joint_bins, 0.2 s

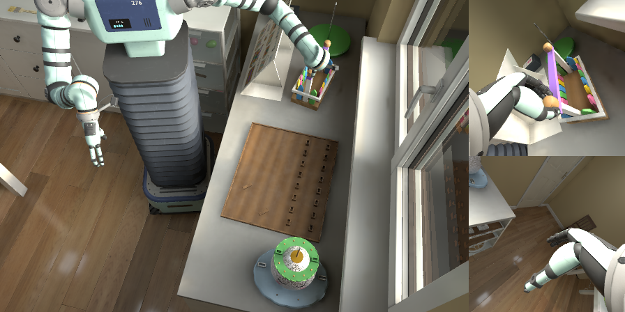R joints 33 14 -25 115 57 -133 86, 456 -100 365, 0 0 -100, 100 0 0, 81, tips 13 -10 103, 18 89 104, 3 90 105. L joints -34 51 27 87 95 -142 -159, 23 653 206, 0 0 -100, 100 -8 0, 25, tips 14 -20 105, 18 -57 106, 3 -58 105. Torso joints 439. Base. Camera 1137 318 1405, -52 0 -85, 5 100 -3

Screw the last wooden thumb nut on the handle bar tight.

128 128 128 128 128 128 128 255 128 128 128 128 128 128 128 128 128 133 139 121 109 159 124 163 86 128 130 128 128 126 128 128 126 128 128 128 128 128
